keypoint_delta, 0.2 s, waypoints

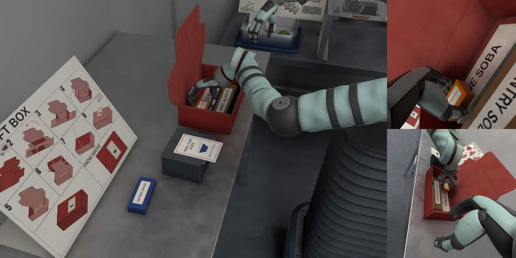R 223 583 1112, 0 100 -1, -83 0 -56, 49, tips 13 9 105, 17 70 105, 3 70 105. L 17 717 914, -17 96 -20, 92 9 -37, 35, tips 13 -12 104, 18 -60 105, 3 -60 105. Base. Camera 1556, -1 67 75, 100 1 0

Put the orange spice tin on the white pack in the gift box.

R500500500503500503496500497t500500500i500500500m500500500 L500499499489499506515502496t501484497i500509498m500505499 B500500501
